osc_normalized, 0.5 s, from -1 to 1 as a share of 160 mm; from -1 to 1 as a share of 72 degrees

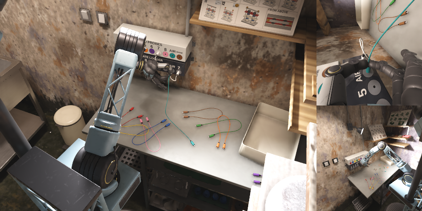R 833 108 239, 48 -79 -38, -7 40 -91, 0, tips 0 -14 158, 30 96 176, 0 9 160, -30 99 175. Base. Camera -249 -486 1239, 59 37 -72, 52 -85 -2

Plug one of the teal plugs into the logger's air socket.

[0.056, 0.013, 0.003, 0.000, 0.000, 0.000, 1.00, 0.000, 0.048, -0.034, 0.000, -0.006, 0.005, 0.000, -0.065, -0.056, 0.000, -0.030, 0.009, 0.000, 0.000, 0.000]
